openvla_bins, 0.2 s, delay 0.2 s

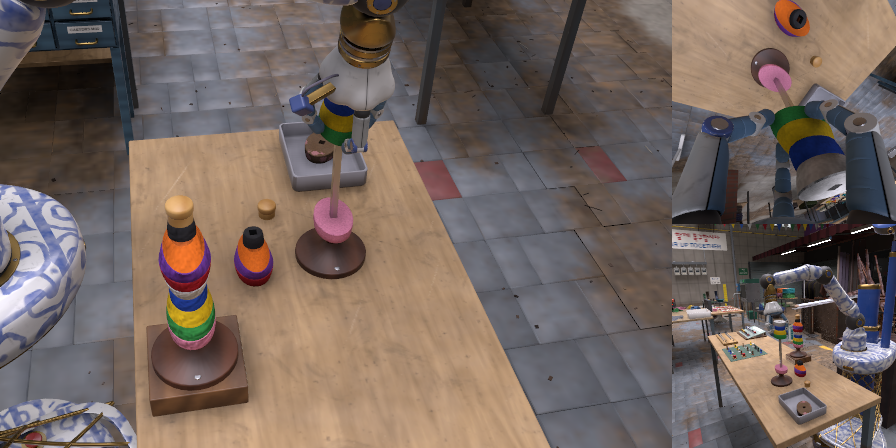R 12 -119 972, -13 52 84, -20 -85 49, 45, tips 0 -20 145, 31 16 146, -31 16 146. Base. Camera 1610, 6 -74 -67

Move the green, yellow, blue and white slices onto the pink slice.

127 131 130 128 128 128 53 128 127 129 128 128 128 128 128 128 128 128 128
